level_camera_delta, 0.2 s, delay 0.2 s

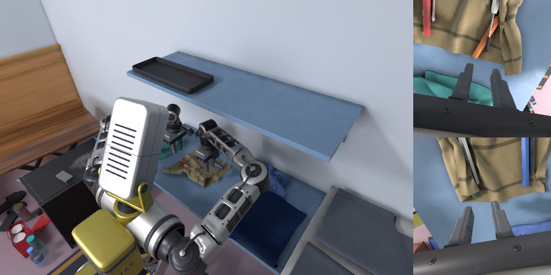R -8 782 768, 0 100 0, 65 0 76, 28. L -160 782 885, 0 100 1, -65 1 -76, 28. Base. Camera 873, -2 63 78, 100 3 0

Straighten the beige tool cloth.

R488500487500500500503 L483499485499500501503 B500500500
